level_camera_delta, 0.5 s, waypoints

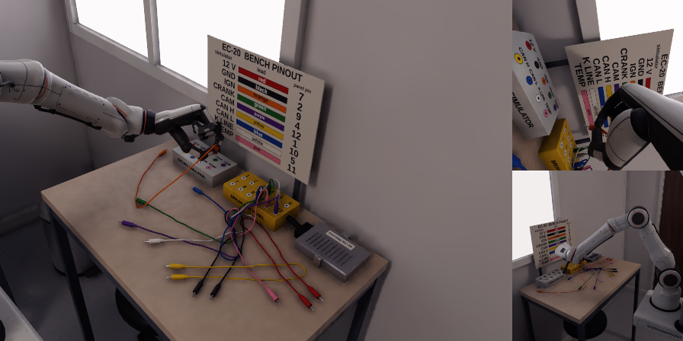R -67 635 1009, 76 60 -23, 55 -42 73, 0, tips 24 53 155, 27 77 157, 9 65 89, -15 62 79, -32 60 71. Base. Camera 778, 4 57 82, 100 -6 0

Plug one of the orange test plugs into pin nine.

R562502452453468481500t504526485i504476483m500500499r499500500l501500500 B500500500
